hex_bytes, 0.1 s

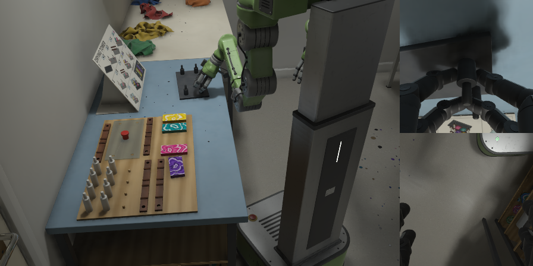R 497 865 1646, 0 100 0, -88 0 -47, 126, tips 18 -74 147, 18 74 147, -18 74 147, -18 -74 147. L -47 845 1543, -55 83 4, -10 -2 -99, 16, tips 18 16 146, 18 -16 146, -18 -6 143, -18 6 143. Base. Camera 887, -3 58 81, 100 5 0

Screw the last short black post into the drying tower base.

8008008008008008000008008008008008008008008008008008008007FF805811800800800FE1800800800800800800800800800800800800800800800
